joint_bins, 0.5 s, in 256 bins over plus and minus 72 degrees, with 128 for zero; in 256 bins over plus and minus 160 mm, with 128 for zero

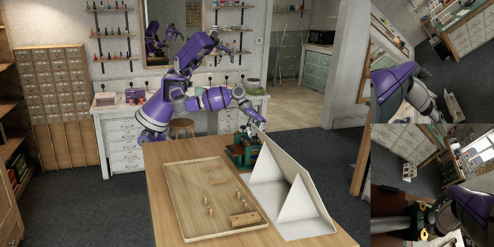R joints 115 84 -70 85 59 -75 15, 495 -609 1021, -12 -31 -94, 94 -35 -1, 15, tips 12 26 124, 17 69 125, 7 45 63, -10 43 55. L joints 144 77 -60 112 84 -114 47, 402 380 1205, 0 0 -100, -94 -34 0, 96, tips 15 12 123, 21 -106 124, 4 -106 125, -13 -107 122. Torso joints 374. Base. Camera 274 -1829 1580, -8 92 -37, 100 8 -2

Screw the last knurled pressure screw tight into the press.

128 128 128 128 128 128 128 60 130 124 128 126 132 128 127 127 136 128 126 135 128 128 128 128 128 128 128 255 128 128 128 128 128 128 128 128 128 128 128 128 128 128 128 128
